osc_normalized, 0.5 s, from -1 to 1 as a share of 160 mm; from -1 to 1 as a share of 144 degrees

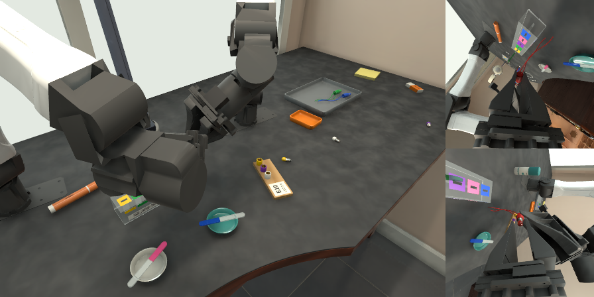R 247 -5 138, -43 76 -49, -42 31 85, 23. L 233 29 124, -11 -81 -58, 88 20 -44, 13. Camera 623 -146 447, -66 43 -61, 54 84 0

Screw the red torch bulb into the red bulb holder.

[0.005, -0.001, -0.005, 0.184, -0.319, 0.207, 0.39, 0.000, 0.000, 0.000, 0.000, 0.000, 0.000, 0.92]
